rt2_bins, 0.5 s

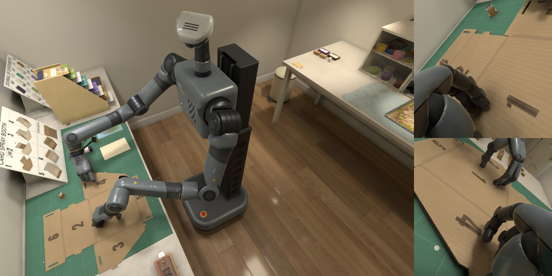R 645 -108 813, 2 9 -100, 5 99 9, 28, tips 18 15 108, 27 76 109, 6 44 75, -13 41 66. L 605 156 820, -2 1 -100, -91 41 2, 50, tips 17 -13 124, 26 -78 125, 6 -81 124, -16 -81 121. Base. Camera 380 702 1786, -29 -59 -75, -89 46 -2

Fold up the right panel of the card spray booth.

0 128 131 145 84 128 127 222 128 128 128 128 128 128 128 128 128 128 128 128 128 128 128 128 128 128 95 128 128 128 129 126 128 128 128 128 128 128 128 128 128 128
